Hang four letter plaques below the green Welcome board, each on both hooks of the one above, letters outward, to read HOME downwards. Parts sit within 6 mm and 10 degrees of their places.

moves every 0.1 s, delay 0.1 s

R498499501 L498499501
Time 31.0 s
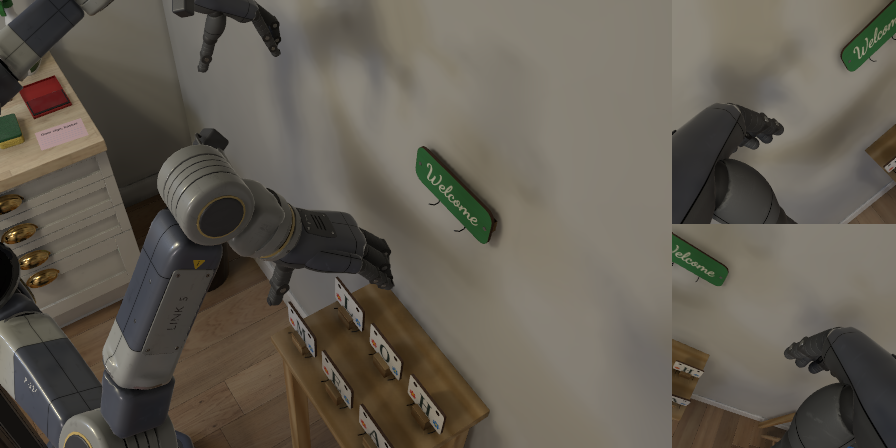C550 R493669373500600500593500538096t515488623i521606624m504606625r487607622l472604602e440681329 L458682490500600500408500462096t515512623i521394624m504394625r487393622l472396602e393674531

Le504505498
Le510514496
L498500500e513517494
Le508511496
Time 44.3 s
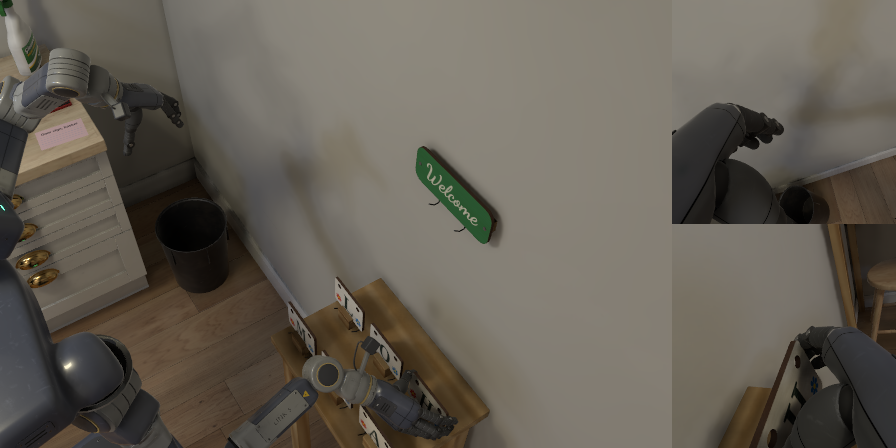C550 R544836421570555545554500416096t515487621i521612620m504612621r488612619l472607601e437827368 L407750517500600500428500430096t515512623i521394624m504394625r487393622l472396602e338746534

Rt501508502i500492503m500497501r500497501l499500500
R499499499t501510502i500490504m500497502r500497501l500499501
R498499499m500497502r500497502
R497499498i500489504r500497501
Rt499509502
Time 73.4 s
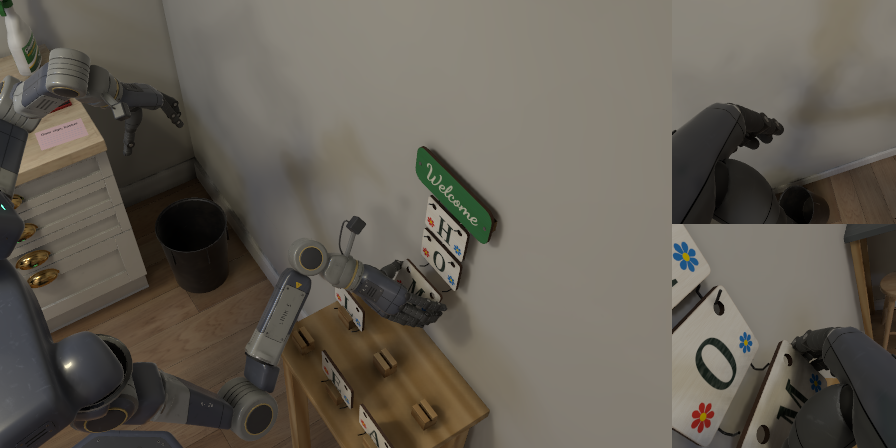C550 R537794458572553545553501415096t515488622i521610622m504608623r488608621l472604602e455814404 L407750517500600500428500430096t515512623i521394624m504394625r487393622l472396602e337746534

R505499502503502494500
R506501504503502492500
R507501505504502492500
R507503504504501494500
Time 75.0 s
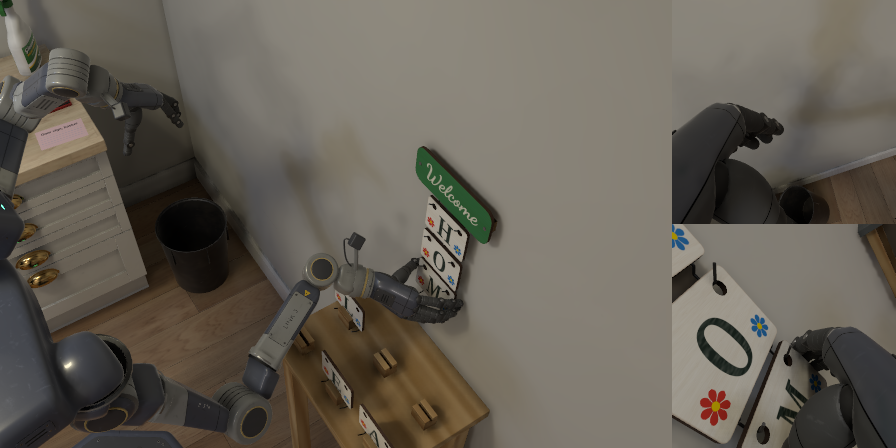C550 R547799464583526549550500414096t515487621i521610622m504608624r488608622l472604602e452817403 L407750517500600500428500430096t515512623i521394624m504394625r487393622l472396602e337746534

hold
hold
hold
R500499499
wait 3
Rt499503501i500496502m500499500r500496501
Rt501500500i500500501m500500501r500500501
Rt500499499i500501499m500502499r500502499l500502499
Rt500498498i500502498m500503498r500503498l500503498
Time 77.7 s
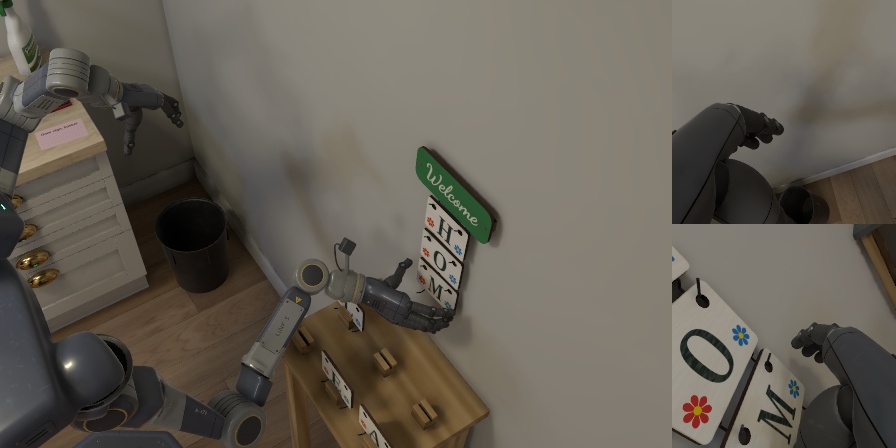C550 R541799460583527549550500414096t515476616i521617617m504618618r488619615l472614595e448820399 L407750517500600500428500430096t515512623i521394624m504394625r487393622l472396602e338746534

R465505478
R462507475499500502500
R460508474498499503500
R459509473498499502500
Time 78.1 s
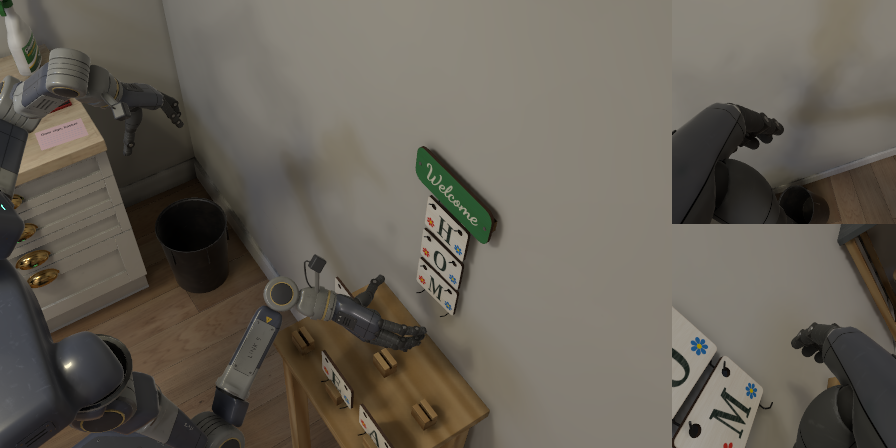C550 R526802450582529549551500414096t515476616i521617617m504618618r488619615l472614595e437829392 L407750517500600500428500430096t515512623i521394624m504394625r487393622l472396602e338746534

R458509474499499502500
R458509474499499502500
R458509473498500502500
R458509473498500503500
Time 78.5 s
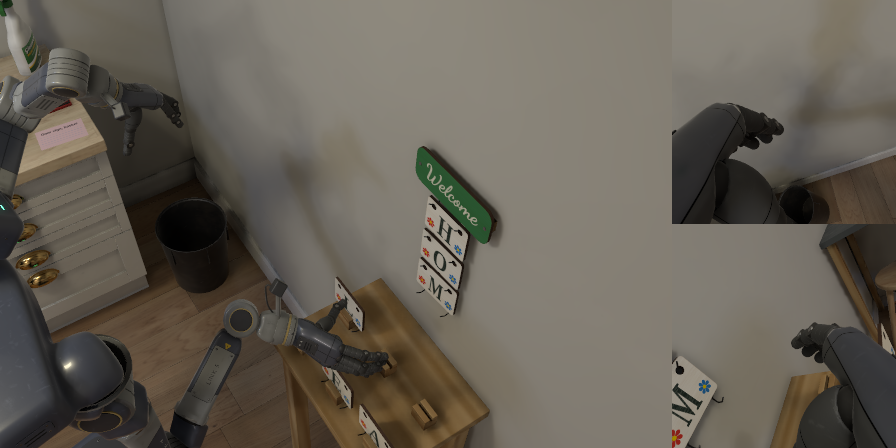C550 R508806439580533549552500415096t515476616i521617617m504618618r488619615l472614595e416836385 L407750517500600500428500430096t515512623i521394624m504394625r487393622l472396602e338746534

R459511474498499503500
R466519478499499502500
R478530485499500501500e441487492
R491534493499500501500
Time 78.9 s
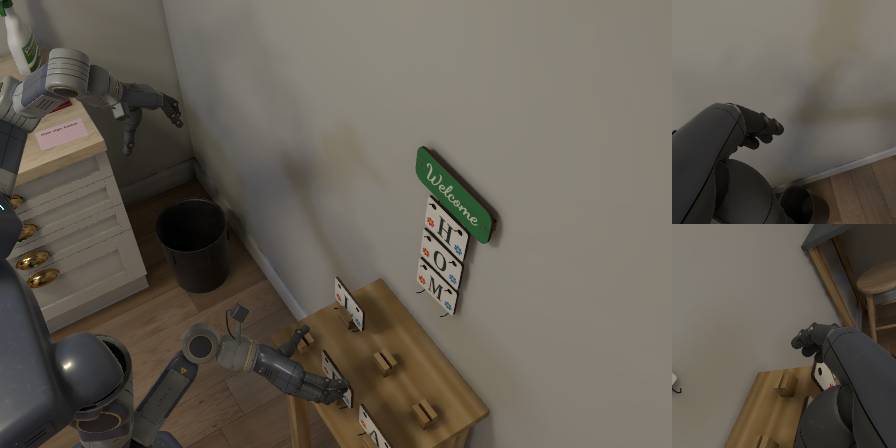C550 R490812428578538549553500415096t515476616i521617617m504618618r488619615l472614595e389835379 L407750517500600500428500430096t515512623i521394624m504394625r487393622l472396602e338746534

R500528500
R503517502
R502507500
hold
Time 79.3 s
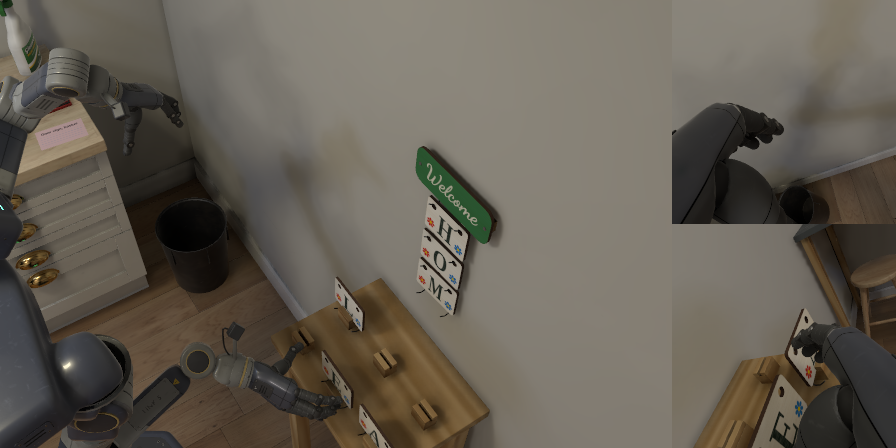C550 R489824427578539549553500415096t515476616i521617617m504618618r488619615l472614595e378832378 L407750517500600500428500430096t515512623i521394624m504394625r487393622l472396602e338746534

hold
hold
R506506504
R512514508
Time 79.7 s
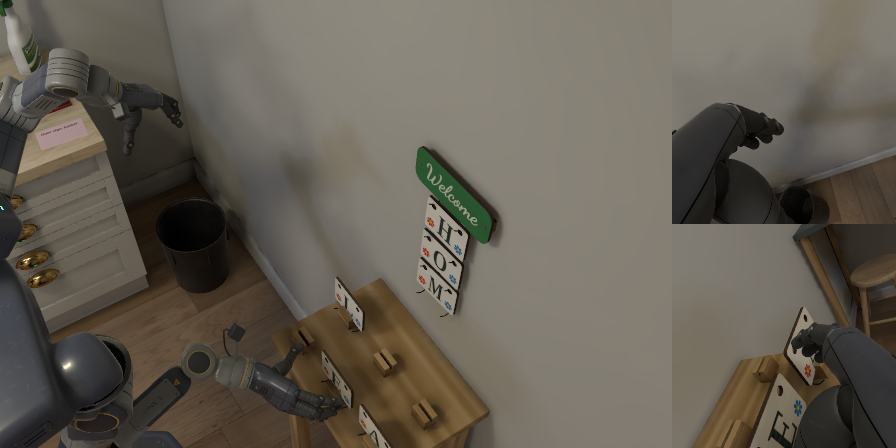C550 R489824427578539549553500415096t515476616i521617617m504618618r488619615l472614595e378832378 L407750517500600500428500430096t515512623i521394624m504394625r487393622l472396602e338746534

R518521512
R521525514500499500500
R518520511
R512513506
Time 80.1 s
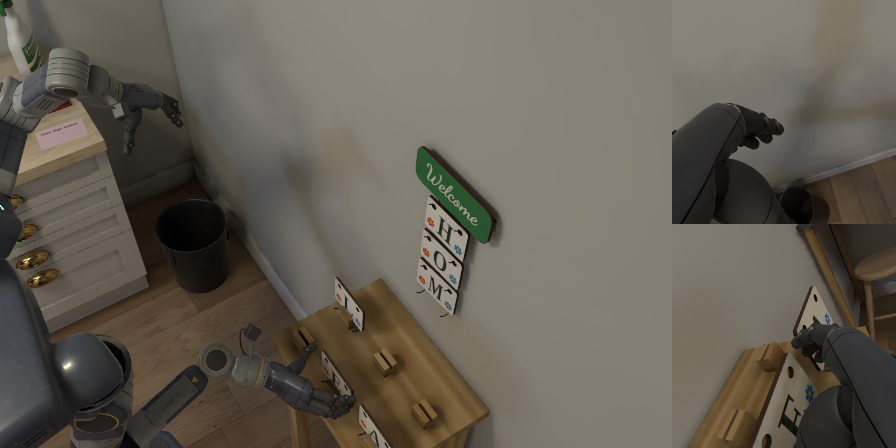C550 R496833432578539549554500416096t515476616i521617617m504618618r488619615l472614595e386834380 L407750517500600500428500430096t515512623i521394624m504394625r487393622l472396602e338746534

R505506503
hold
hold
Rt500501501i500498502m500496503r500495503l500497503
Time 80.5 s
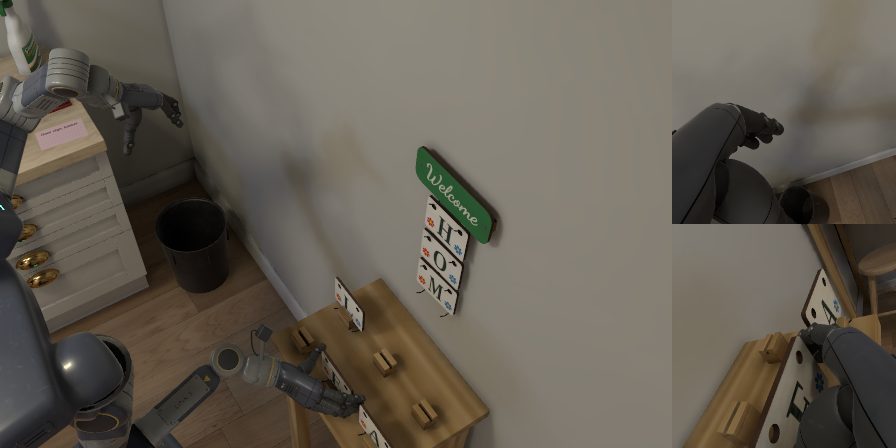C550 R499837434578539549554500416096t515476616i521617617m504618618r488619615l472614595e390835380 L407750517500600500428500430096t515512623i521394624m504394625r487393622l472396602e338746534

Rt500505503i500497502m500495503
Ri500496503
Rt500503502i500499500m500500499
Rt500505502i500498501m500499500
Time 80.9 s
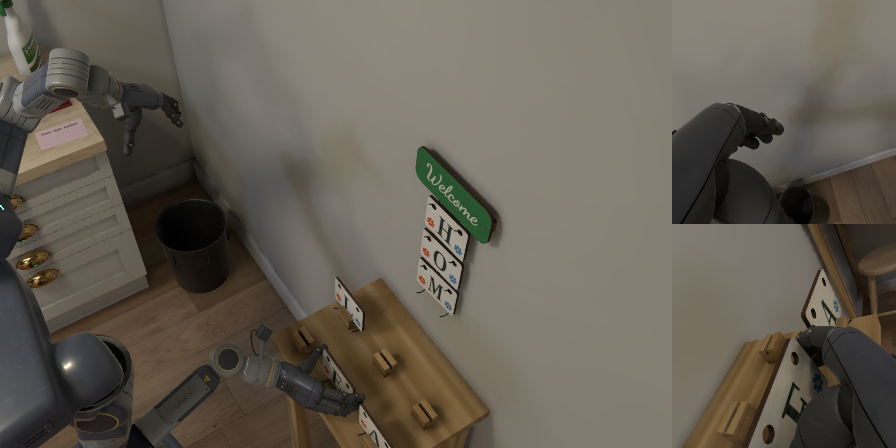C550 R499837434578539549554500416096t515480618i521615619m504614621r488614618l472611597e390835380 L407750517500600500428500430096t515512623i521394624m504394625r487393622l472396602e338746534

R500500499t500510503i500495502m500498501
Rt500514504i500493503m500496502
Rr500496502l500496503
Rt500510502i500493502m500496501r500495503l500495504
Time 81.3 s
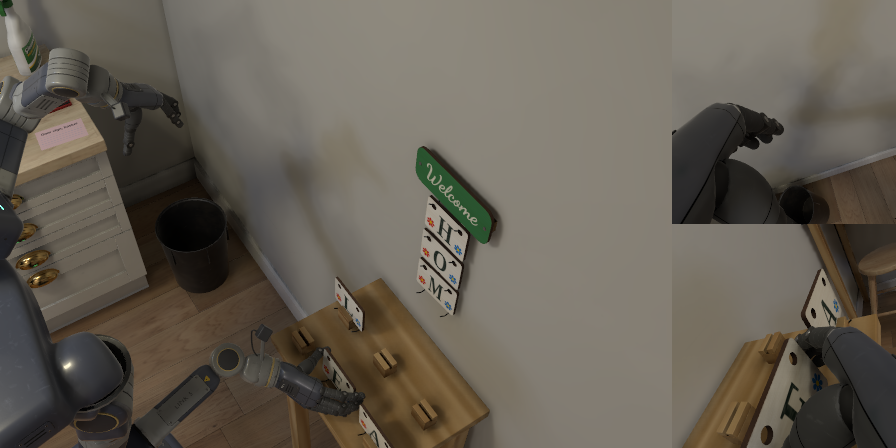C550 R499837434578539549554500416096t515487621i521612620m504611621r488614618l472611597e390835380 L407750517500600500428500430096t515512623i521394624m504394625r487393622l472396602e338746534

Ri500493503r500495503
Ri500493503
R499499498t500509502i500493503m500499501r500497501
R498499498501500500500i500491503m500498501r500497501l500499500
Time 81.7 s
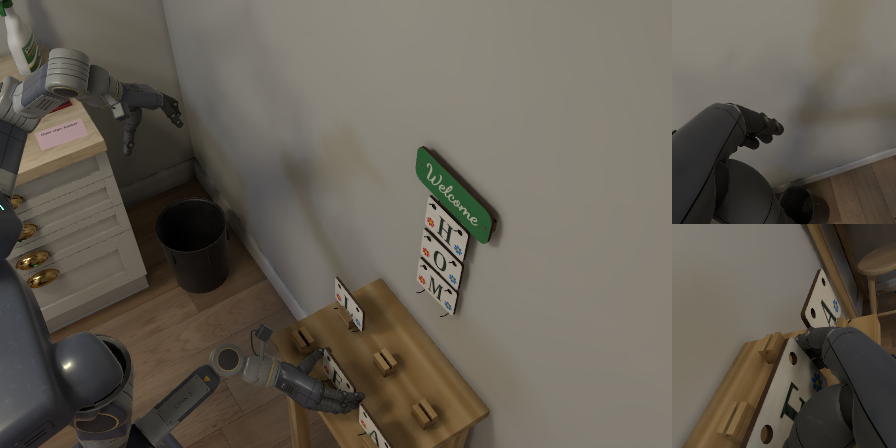C550 R499837434578539549554500416096t515489621i521612620m504609622r488610620l472605602e390835380 L407750517500600500428500430096t515512623i521394624m504394625r487393622l472396602e338746534

R497500498
R497500498
R498498498500500499500
R499496498
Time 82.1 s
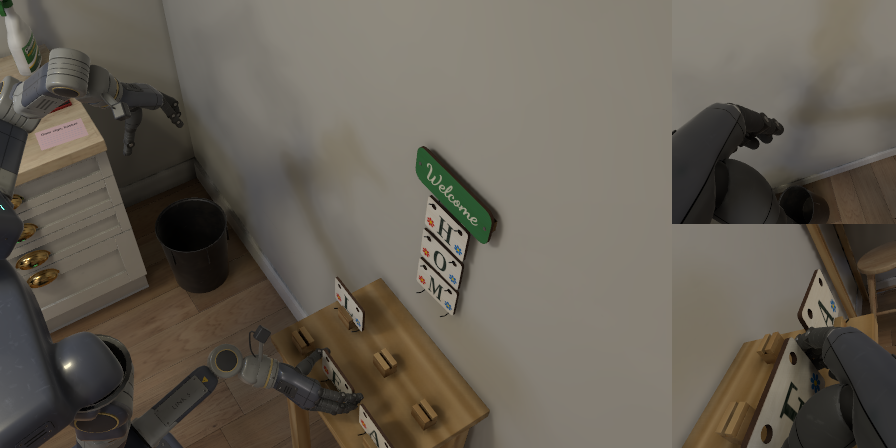C550 R499837434578538550554500416096t516489622i521611620m504608623r488610620l473602604e389835380 L407750517500600500428500430096t515512623i521394624m504394625r487393622l472396602e338746534

R499495499
R499496499
hold
R499498499
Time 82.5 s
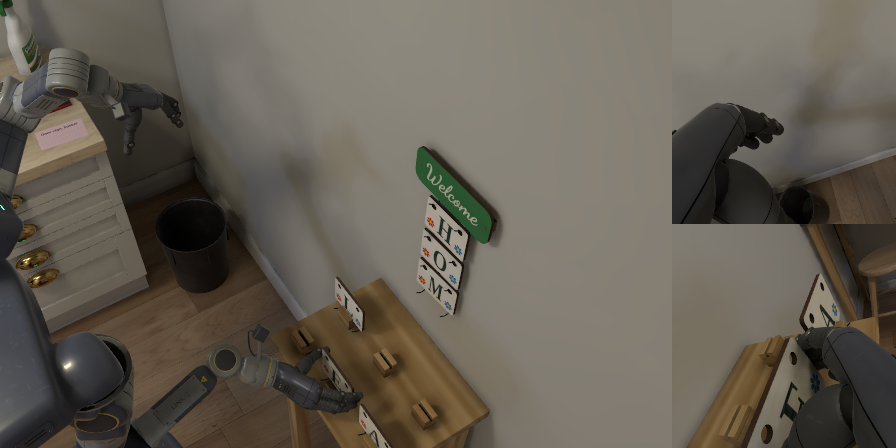C550 R499835434578538550554500416096t516489622i521611620m504608623r488609620l473602604e388835380 L407750517500600500428500430096t515512623i521394624m504394625r487393622l472396602e338746534

Rt498509502r500497501
hold
hold
R500498499
R500496499
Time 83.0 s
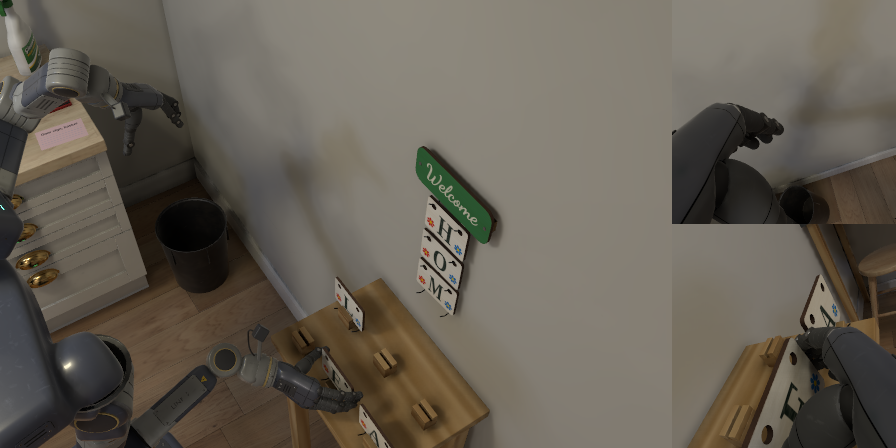C550 R498835434578538550554500416096t515488622i521611620m504608623r488609621l473602604e389835380 L407750517500600500428500430096t515512623i521394624m504394625r487393622l472396602e338746534

R499492499
R499487499
R500477500
R502467500
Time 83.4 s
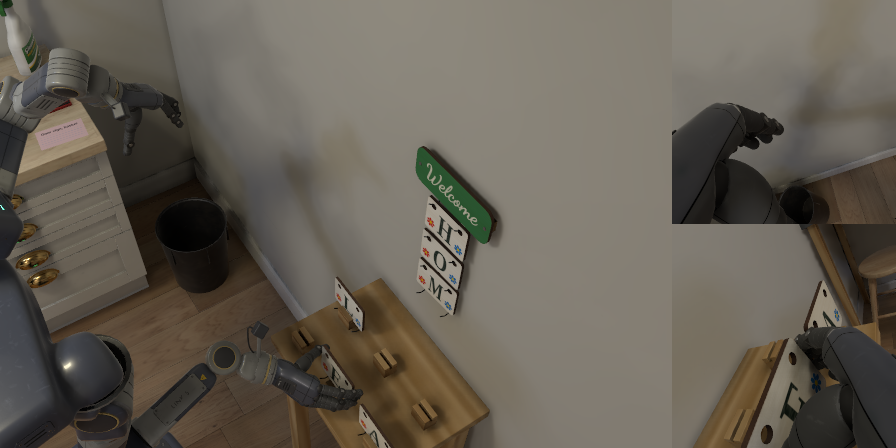C550 R498832434578538550553500416096t515488622i521611620m504608623r488610620l473602604e390835380 L407750517500600500428500430096t515512623i521394624m504394625r487393622l472396602e338746534

R508460504500500501500
R517460511499500503500
R530475519497500504500
R540492525497499505500
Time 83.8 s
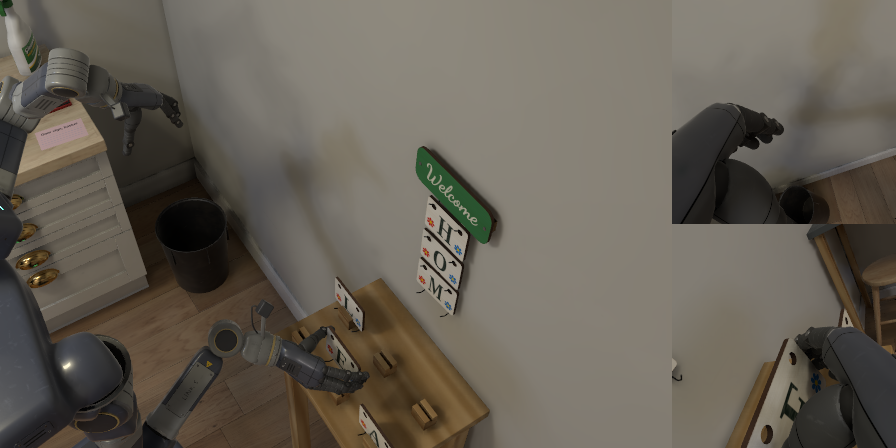C550 R502815436578540549553501415096t515489622i521611620m504608623r488610620l473602604e406837383 L407750517500600500428500430096t515512623i521394624m504394625r487393622l472396602e338746534

R544500527497500505500
R545503527497500505500e555480518
R544504527497500505500t500509502
R541504525497500505500
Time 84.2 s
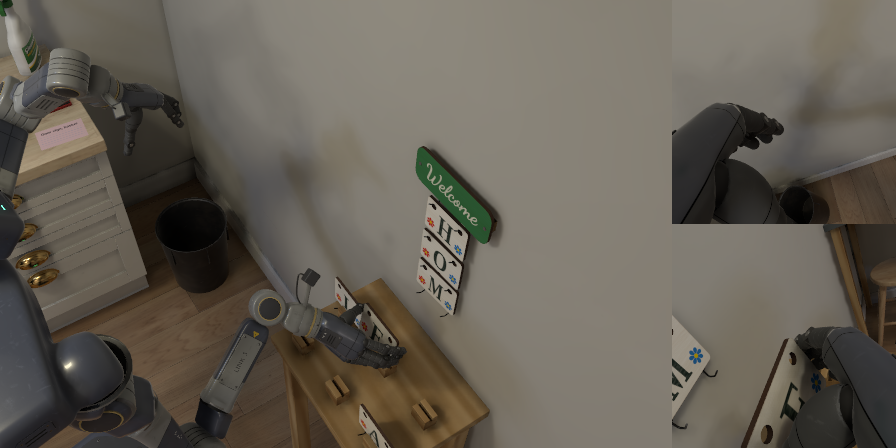C550 R522815448574548547554501416096t515489622i521611620m504608623r488610620l473602603e434830390 L407750517500600500428500430096t515512623i521394624m504394625r487393622l472396602e338746534

R532503520498500504500
R522502513498500503500
R511501506
hold
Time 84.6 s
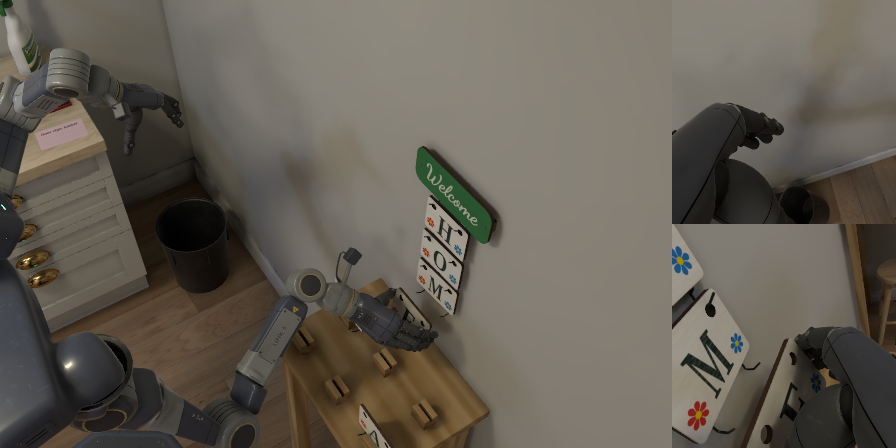C550 R536817457571555545553501415096t515488622i521611620m504608623r488610620l473602603e447822398 L407750517500600500428500430096t515512623i521394624m504394625r487393622l472396602e337746534

hold
hold
R506500503502499498500
R512501507503498496500
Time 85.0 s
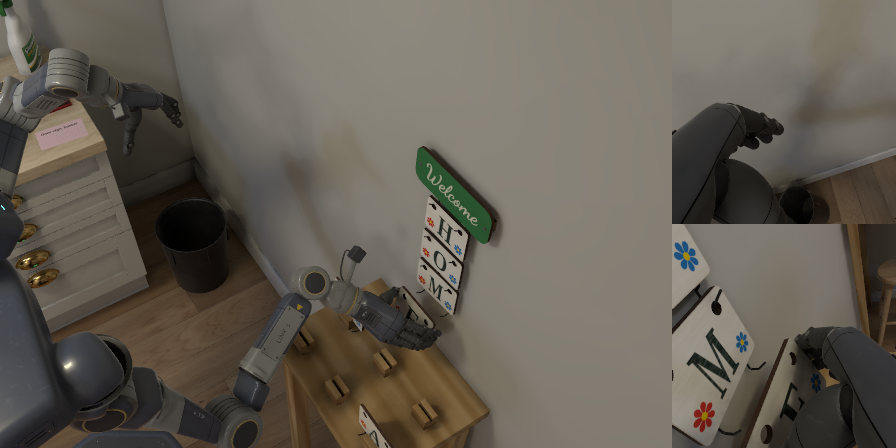C550 R537817458570555545553501415096t515488622i521611620m504608623r488610620l473602603e447821399 L407750517500600500428500430096t515512623i521394624m504394625r487393622l472396602e337746534

R512502507502498496500
R509503505502499497500
R507504504502500498500
R507505504501500498500
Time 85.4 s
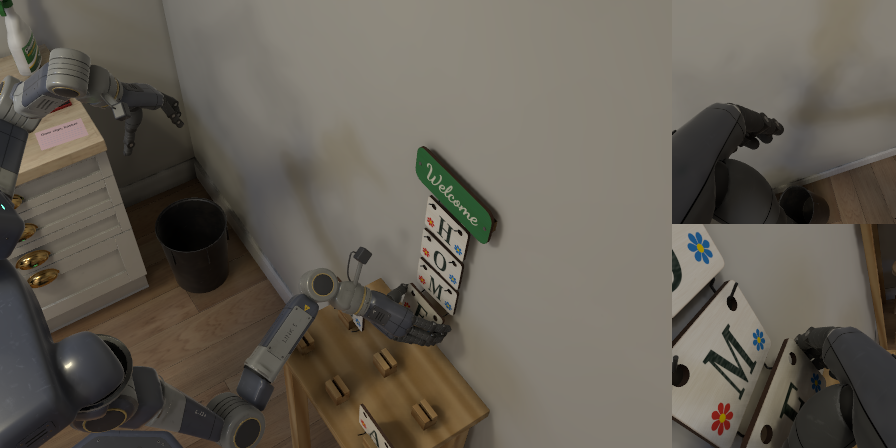C550 R543818461572550548555501417096t515488622i521611620m504608623r488610620l473602603e449820399 L407750517500600500428500430096t515512623i521394624m504394625r487393622l472396602e338746534

R507506504501500498500
R506506504501500498500
R504506503
R502505502501500499500
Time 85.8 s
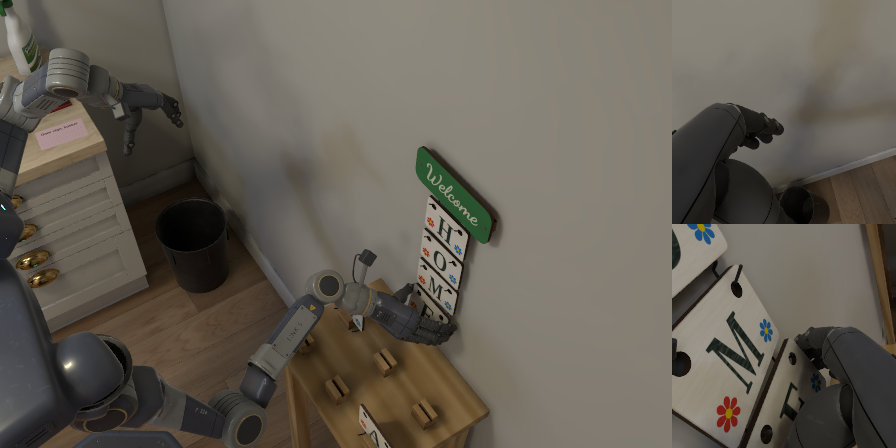C550 R546821463573547549555501417096t515488622i521611620m504608623r488610620l473603603e449820401 L407750517500600500428500430096t515512623i521394624m504394625r487393622l472396602e337746534

hold
hold
R500500499
hold
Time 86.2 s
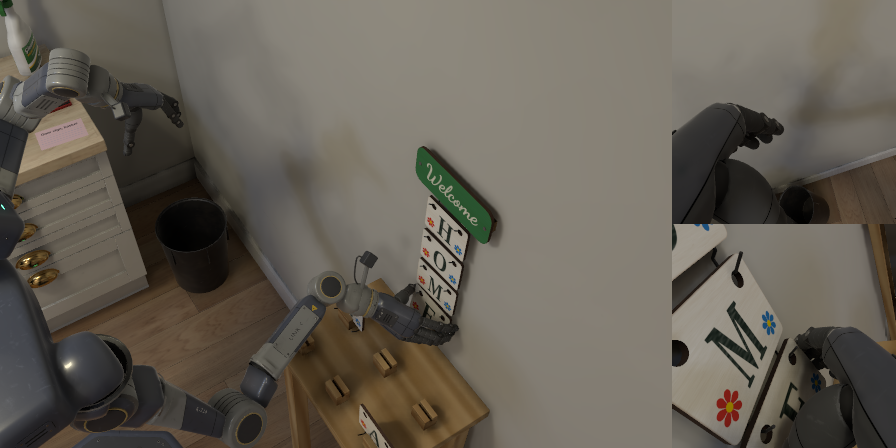C550 R547822464574546549555501417096t515488622i521611620m504608623r488610620l473603603e449819401 L407750517500600500428500430096t515512623i521394624m504394625r487393622l472396602e337746534

hold
R499500499
R499501499t500506501i500493502m499499500r500498501
Rt500502500i500498501r500499500l500501500
Rt500499500i500501500m500501500r500501500
Rt499497499i500502499m500502499r500502499l500501499
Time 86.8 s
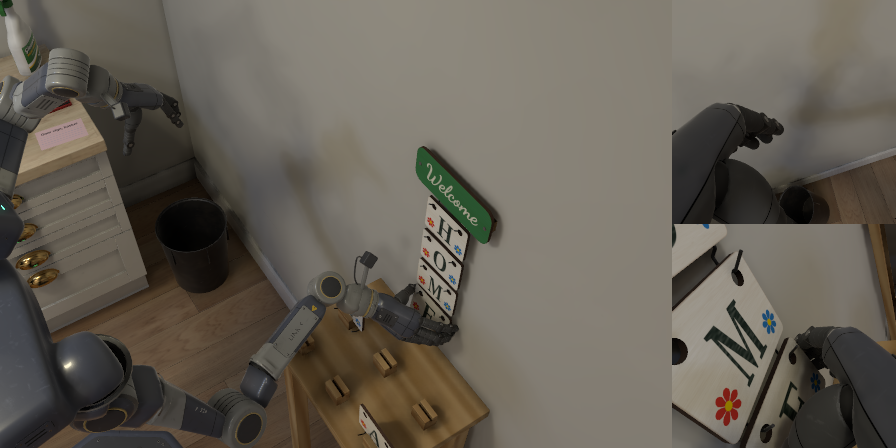C550 R547822464574546549555501417096t516488622i521612620m504608623r488610620l473604603e449819401 L407750517500600500428500430096t515512623i521394624m504394625r487393622l472396602e337746534

R499500498t499499500i500499500m500501500r500501499
R498499498t499499499i500501499m500502498r500502499
R495498496t499496497i500506496m500506496r500507495l500506496e501501496
R487497492t501491495i500509495m500507496r500508495l500511492
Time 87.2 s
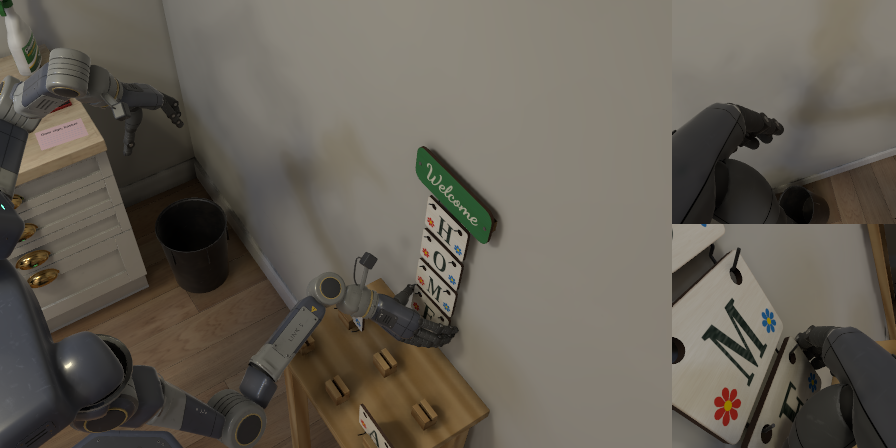C550 R546823464574546549555501417096t515485621i521613619m504610622r488612619l472604602e449820401 L407750517500600500428500430096t515512623i521394624m504394625r487393622l472396602e338746534

R480496487t497492496i500505497
R476492484i500500501m500503499
R474486483t500498499m500502500l499502498
R472476482
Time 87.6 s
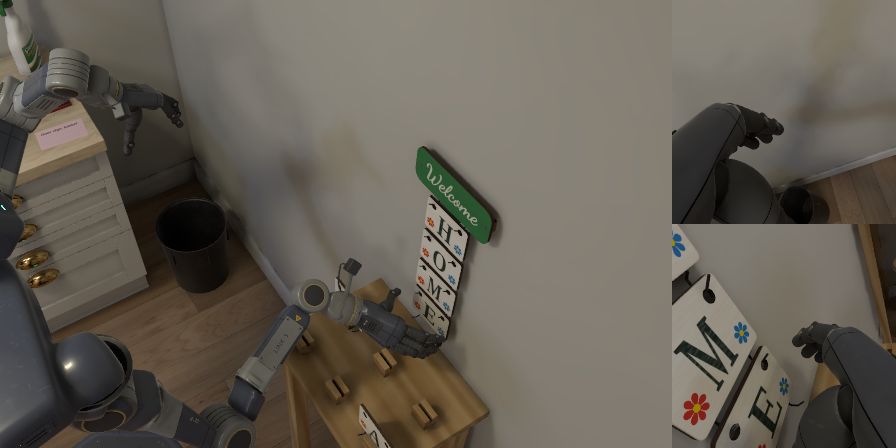C550 R537820458574546549555501417096t513477616i521619616m504617618r488619615l472615594e444824396 L407750517500600500428500430096t515512623i521394624m504394625r487393622l472396602e338746534

R471469481m500501500
R471466481
R473466482e498501495
R479473486
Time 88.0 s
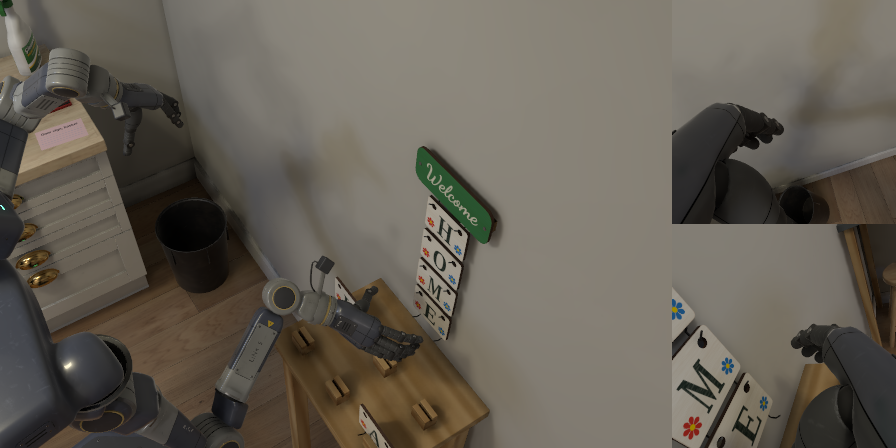C550 R524807450574546549555501417096t515476616i521618617m504618618r488619615l472615593e439828393 L407750517500600500428500430096t515512623i521394624m504394625r487393622l472396602e338746534

R485482491
R492491495
hold
hold
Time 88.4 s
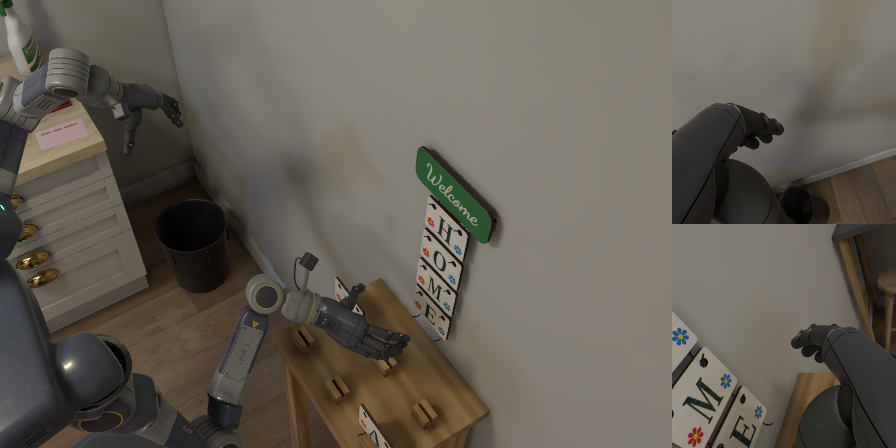C550 R519800446574546549555501417096t515476616i521618617m504618618r488619615l472615593e439828392 L407750517500600500428500430096t515512623i521394624m504394625r487393622l472396602e338746534

hold
hold
hold
hold
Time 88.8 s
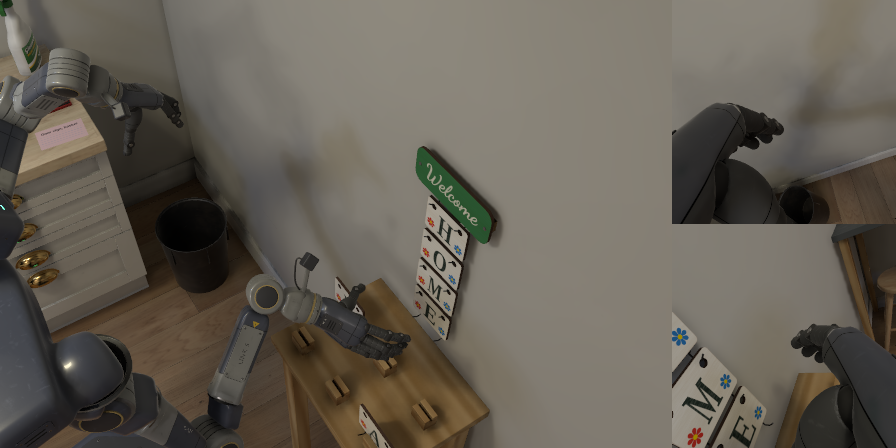C550 R519800446574546549555501417096t515476616i521618617m504618618r488619615l472615593e439828392 L407750517500600500428500430096t515512623i521394624m504394625r487393622l472396602e338746534

hold
hold
hold
hold
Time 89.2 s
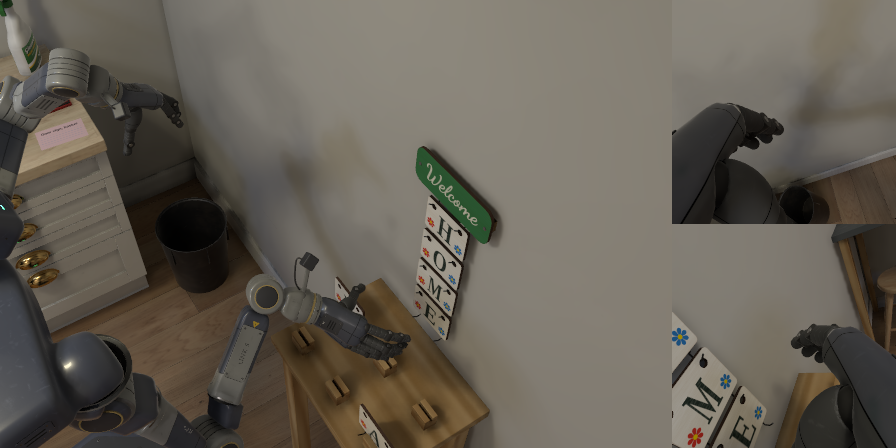C550 R519800446574546549555501417096t515476616i521618617m504618618r488619615l472615593e439828392 L407750517500600500428500430096t515512623i521394624m504394625r487393622l472396602e338746534

done
